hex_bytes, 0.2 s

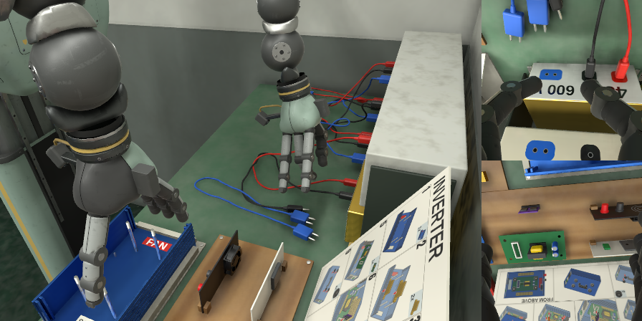R -159 352 336, 0 100 0, 42 0 91, 126, tips 0 -75 145, 23 74 147, 0 74 147, -23 74 147. L 118 449 616, 26 94 -23, 52 6 85, 35, tips 0 27 145, 23 -101 131, 0 -26 146, -23 -101 131. Base. Camera 567, -4 57 82, 100 7 0

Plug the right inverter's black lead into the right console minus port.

8008008008008008000008008008008008008008008008008008008009056EB95F8227FC825B828008008008008008008008008008007FF805800800800
